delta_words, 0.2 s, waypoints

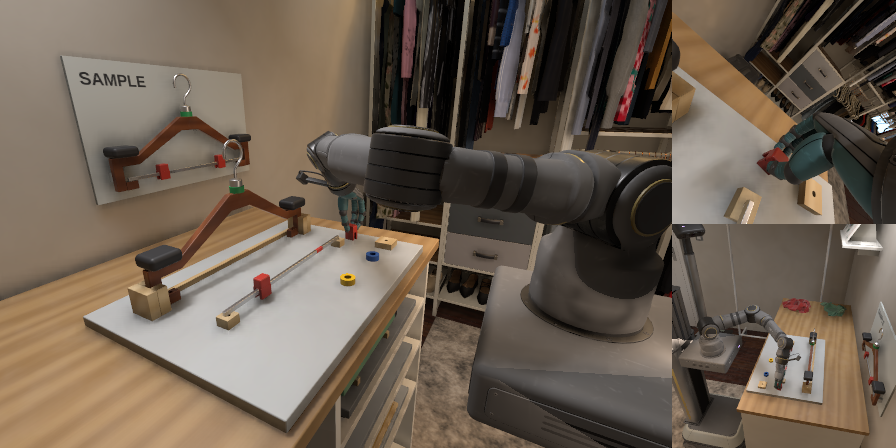R 35 275 774, 0 100 0, 61 0 79, 14, tips 13 25 104, 17 51 105, 4 51 105. Base. Camera 1166, 0 33 94, 100 0 0

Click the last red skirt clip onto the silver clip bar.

R left 2 up 18 near 3 tipaway 0 close 13t501510497i500492498m500496498 B500500500
